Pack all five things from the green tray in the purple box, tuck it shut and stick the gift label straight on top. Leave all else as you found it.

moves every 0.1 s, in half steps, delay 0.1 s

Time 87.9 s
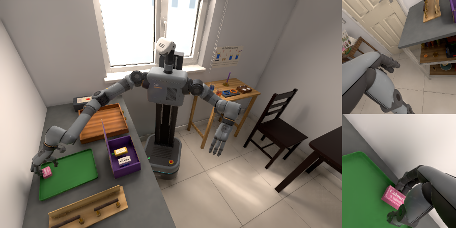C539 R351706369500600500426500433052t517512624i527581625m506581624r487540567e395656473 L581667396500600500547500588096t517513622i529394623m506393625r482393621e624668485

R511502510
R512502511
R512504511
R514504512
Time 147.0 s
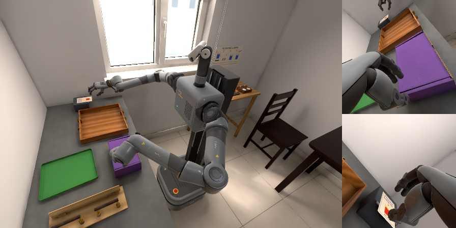C539 R357681527437578497431442455040t517518624i526575625m506575625r487540567e490646559 L454682370499600500565500424035t517479624i526428625m506427625r487460566e554635327

R453544530498522513500
R468532515499514511500
R484516505499508506500
hold
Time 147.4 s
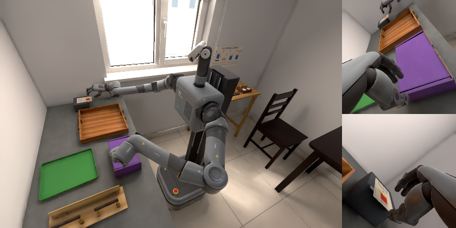C539 R348689534431572504431436466040t517518624i526575625m506575625r487540567e486664545 L454682369500600500565500424035t517479624i526428625m506427625r487460566e554635327

hold
hold
hold
hold
R492512494500502500500
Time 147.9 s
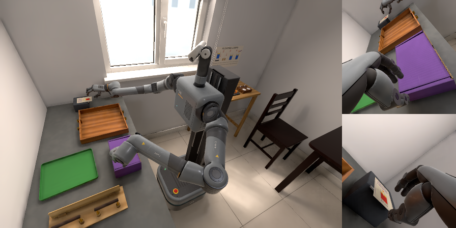C539 R348689534431572505431436467040t517518624i526575625m506575625r487540567e486666544 L454682369500600500565500424035t517479624i526428625m506427625r487460566e554635327

R486524488500506500500
R486532488
R488532492
R488522494
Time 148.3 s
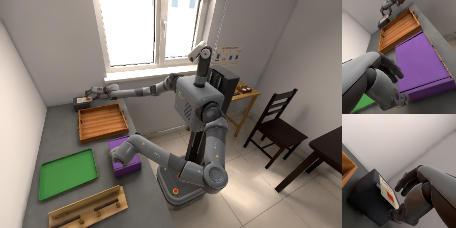C539 R345694532431572507430436469040t517518624i526575625m506575625r487540567e484669538 L454682369500600500565500424035t517479624i526428625m506427625r487460566e554635327

R486510493
R491502495
R496500498
hold
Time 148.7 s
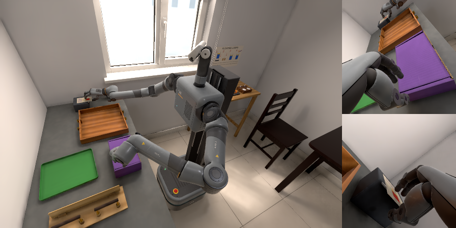C539 R342697531431572507430436469040t517518624i526575625m506575625r487540567e481669535 L454682369500600500565500424035t517479624i526428625m506427625r487460566e554635327

Rt500506500i500495500m500495500
hold
Ri500495500m500494500
Rt500505500i500495500m500494500
Rt500504500i500495500m500494500
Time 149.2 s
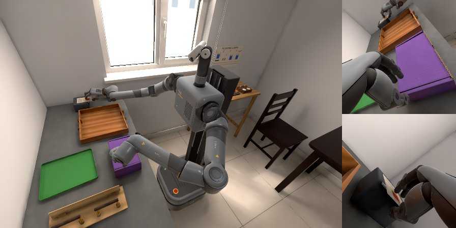C539 R343697531431572507430436469030t517524624i526570625m506570625r487540567e481669535 L454682370500600500565500424035t517479624i526428625m506427625r487460566e554635327

Rt500504500i500495500m500494500
Rt500504500i500495500m500494500
Rt500505500i500499500m500494500
Rt500505500i500501500m500494500
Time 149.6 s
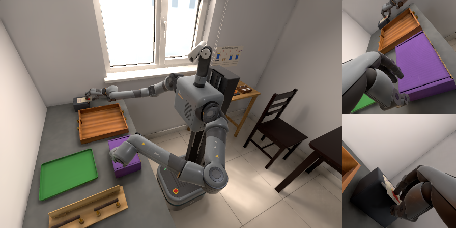C539 R343697531431572507430436469019t517528624i525565625m506563625r487540567e481669535 L454682370500600500565500424035t517479624i526428625m506427625r487460566e554635327

Rt500505500m500494500
Rt500505500m500499499
Rt500503499i500497499m500497498r500500499
Rt501505498i500495499m500495497r500500498
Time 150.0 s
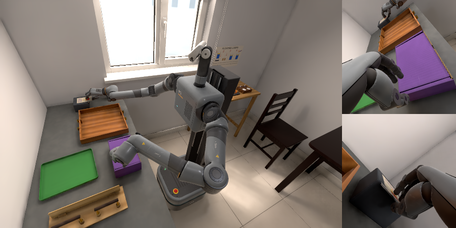C539 R343696531431572507430436469013t517533624i525566625m506559626r487540567e481669535 L454682369499600500565500424035t517479624i526428625m506427625r487460566e554635327

Rr500500497
R500498500r500500497
R500488500r500500497
R500478500
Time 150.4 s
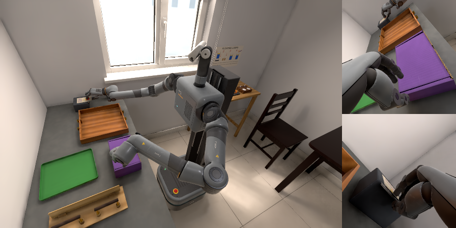C539 R342696531431572507430436469007t517537622i525562624m506559625r487540564e481669535 L454682369500600500565500424035t517479624i526428625m506427625r487460566e554635327

R500468500t500502500i500499500m500497499r500501498
R501456498t500503499i500498499m500498499
R499446497t500504499m500497500r500501498
R498440499t500502500i500499500m500498500r500500497
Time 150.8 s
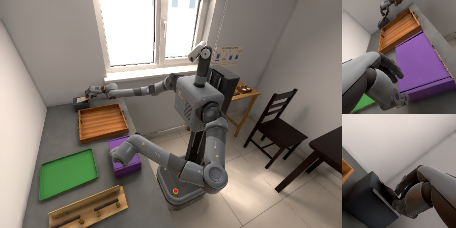C539 R342690531431572507430436469002t517539622i525561624m506555623r487541562e481668538 L454682370500600500565500424035t517479624i526428625m506427625r487460566e553635327

R496436500r500500497
R496436500i500499500r500501498
R496436498t500501500m500499500r500501498
R499442497i500498500
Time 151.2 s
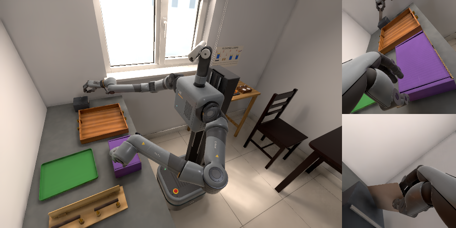C539 R342676531431572507430436469000t517541622i525560624m506553623r487542558e480663542 L454682370500600500565500424035t517479624i526428625m506427625r487460566e553635327

R498450499
R498466499t500502499m500498499
hold
R500498500t500503499i500498500
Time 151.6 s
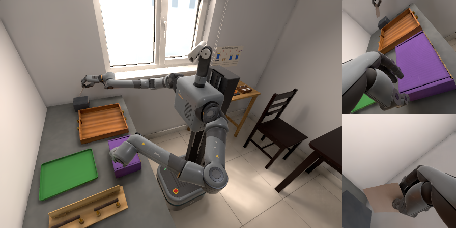C539 R341666530431572507430436469000t517541622i525559624m506553624r487542557e479658545 L454682370500600500565500424035t517479624i526428625m506427625r487460566e553635327

Rt500505498m500497499
Rt501506498i500497499
R510500489
R524500470502498501500t501506498m500497499r500501499
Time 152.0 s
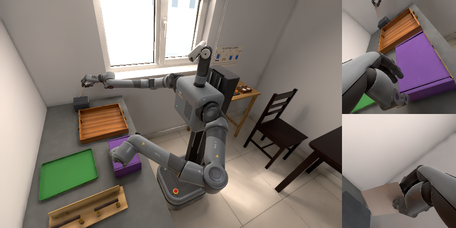C539 R341666530431572507430436469000t517541622i525558624m506552623r487542557e479658545 L454682370500600500565500424035t517479624i526428625m506427625r487460566e554635327

R540502448504496502500
R554502429505494503500
R563504420507494504500t501507498i500497499m500496498
R567504417507494504500t501508497
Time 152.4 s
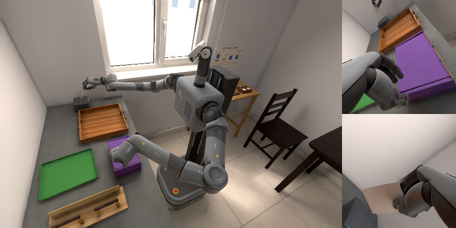C539 R349666520430571507432436465000t517541622i524558624m506552624r486543556e485665544 L454682370500600500565500424035t517479624i526428625m506427625r487460566e554635327

R567504417505494503500t501510497i500496499m500495498
R564506418505496503500t501510496i500495498m500494497
R565506416505496503500
R567504417504494502500t501510496
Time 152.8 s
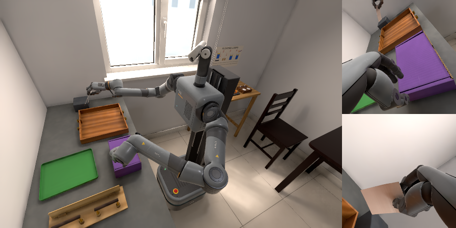C539 R364667502428569508435436460000t517542622i524558624m506552624r486543556e494676539 L454682370500600500565500424035t517479624i526428625m506427625r487460566e553635327

R567504417504494502500
R566504419504496502500m500494497
R565504416504496502500t501508497i500496499m500495497
R565502416504496502500t500506498i500497499m500496498
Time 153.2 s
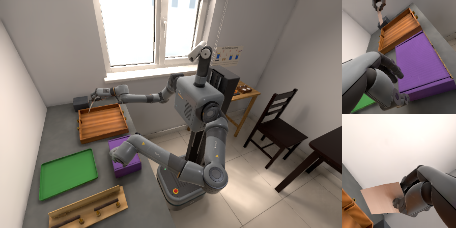C539 R378668484426567507437436456000t517542622i524557623m506551624r486543556e501684532 L454682370500600500565500424035t517479624i526428625m506427625r487460566e553635327

R567500417504498502500
R566500419504498502500
R566500419503496504500
R566498419
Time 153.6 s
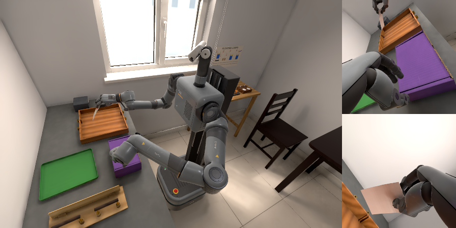C539 R393668466425565508439436453000t517542622i524557624m506551624r486543556e508690523 L454682370500600500565500424035t517479624i526428625m506427625r487460566e553635327

R566498419504498502500e519514463
R566496419504496502500
R566496419t501507498m500495498
R566496419501496503500t501509497i500496499
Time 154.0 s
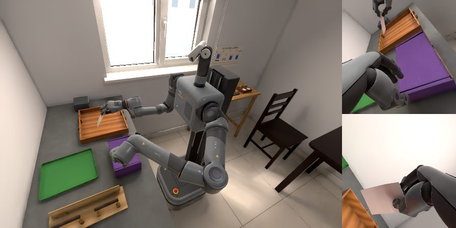C539 R407667449423564508442436450000t517542622i524557624m506551624r486543556e513693515 L454682369500600500565500424035t517479624i526428625m506427625r487460566e553635327

R567496417503496504500t500506498i500498499m500496498e503506468
R566496419504496502500t500507497i500497499m500495497e483500480
R566496419504496502500t501509497i500496499m500494497e479500476
R565496421504496502500t501510496i500495499e470498476
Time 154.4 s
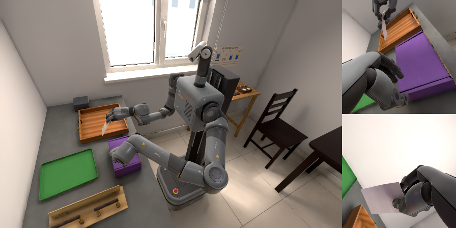C539 R422666431422562507444435448000t517542622i524558624m506551624r486543556e514695507 L454682369500600500565500424035t517479624i526428625m506427625r487460566e553635327

R568500420504494502500e469496473
R568504420503494504500i500494498m500494497e464494470
R563516424503494504500t501511496m500493497e456492471
R557528432505494503500e462492474
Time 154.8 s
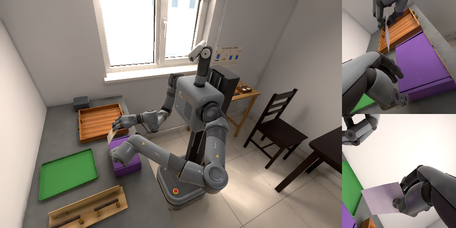C539 R437666413420560506448435444000t517542622i524557624m506551624r486543556e507694501 L454682369500600500565500424035t517479624i526428625m506427625r487460566e553635327

R545532447e475492478
R532528463502496501500e475492487
R519520480e478492495
R505510494t500509497i500496499m500495497
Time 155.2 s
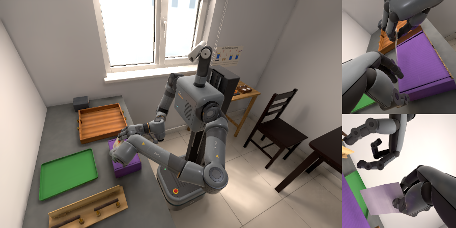C539 R447672401419558505451436441000t517542622i524557624m506551624r486543556e500692497 L454682369499600500565500424035t517479624i526428625m506427625r487460566e554635327

Rt500507498i500497499
Rt500506498m500496497 L500500500
hold
R502504501499502506500m500496498
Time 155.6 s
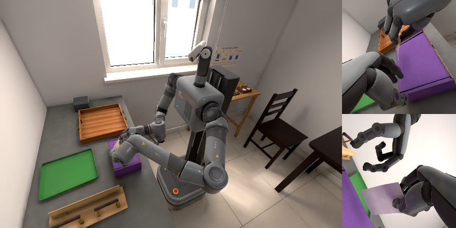C539 R448673400419558504451436441000t517541622i524557624m506551624r486543556e499692497 L454682369500600500565500424035t517479624i526428625m506427625r487460566e553635327

R501514503499502515500
R500524504497502519500
R502532505497502514500
R508536506
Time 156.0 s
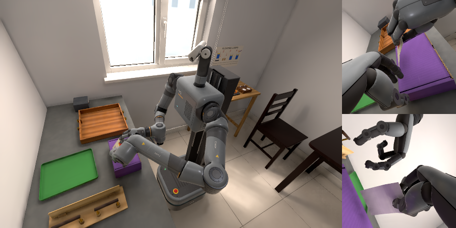C539 R448676400414551505456431442000t517542622i524557624m506551624r486543556e498691499 L454682369500600500565500424035t517479624i526428625m506427625r487460566e553635327

R518534509
R524532510499500502500
R521534511
R518534509
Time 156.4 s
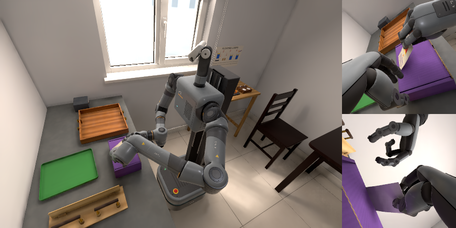C539 R451684402412547505458429443000t517542622i524557624m506551624r486543556e500692503 L454682369500600500565500424035t517479624i526428625m506427625r487460566e553635327

R512532506
R509524505
R505512503
hold
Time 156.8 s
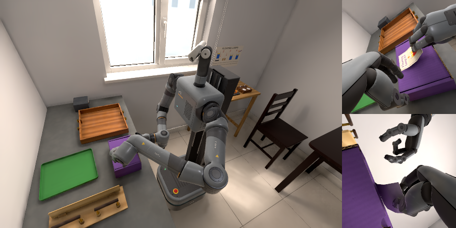C539 R454690404412547505459429443000t517542622i524557624m506551624r486543556e501692505 L454682369500600500565500424035t517479624i526428625m506427625r487460566e553635327

R500500500
L493500510500504500500
L482498527500510500500
L471496544501516498500
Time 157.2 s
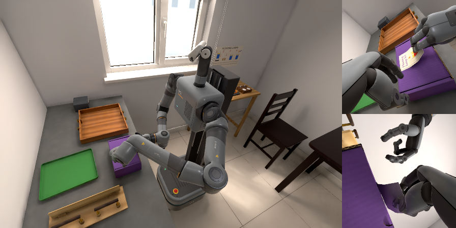C539 R454690404412547505458429443000t517542622i524557624m506551624r486543556e502692505 L453682370499600500565500424035t517479624i526428625m506427625r487460566e553636327

L466496554501518498500
L462496557500520500500e439504523
L462496557499520502500
L468500553500518500500
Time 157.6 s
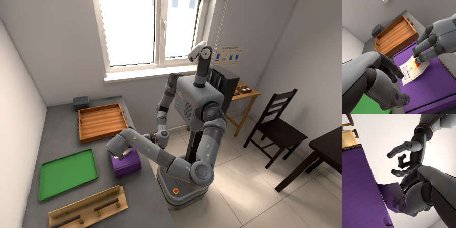C539 R454690404412547505458429443000t517542622i524557624m506551624r486543556e502692505 L446681381500600501554500416035t517479624i526428625m506427625r487460566e541638331

L474510547502516501500
L481520537502510501500
L489526526500504500500
L496530521499502502500
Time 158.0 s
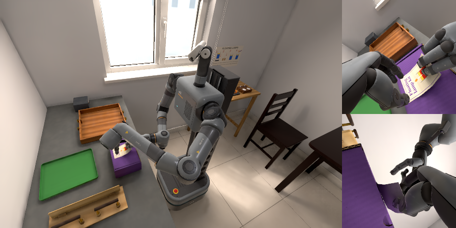C539 R454690404412547505458429443000t517542622i524557624m506551624r486543556e502692505 L440684391500600501544501410035t517479624i526428625m506427625r487460566e531640337

L501534516
L500532513
L498528513
L500520509
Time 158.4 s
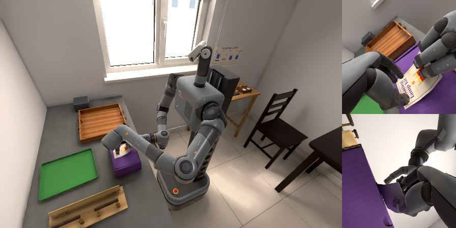C539 R454690404412547505458429443000t517542622i524557624m506551624r486543556e502692505 L439690395500600501543501410035t517479624i526428625m506427625r487460566e529643339

L500510504
hold
hold
hold
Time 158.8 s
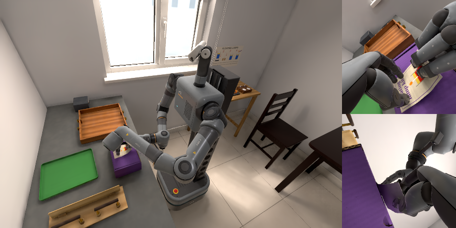C539 R454690404412547505458429443000t517542622i524557624m506551624r486543556e502692505 L439693396500600501543501410035t517479624i526428625m506427625r487460566e529644339

L500504500
L500514500
L500520500
L500516500
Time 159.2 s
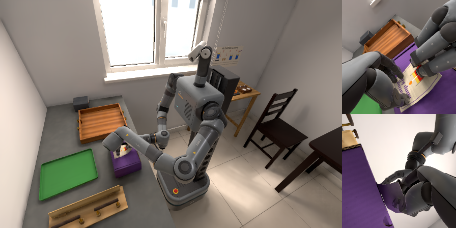C539 R454690404412547505458429443000t517542622i524557624m506551624r486543556e502692505 L439695396500600501543501410035t517479624i526428625m506427625r487460566e529645339

L502520501501500498500
Rt500508497m500494497
Rt500509496i500495498m500493496
Rt501511496
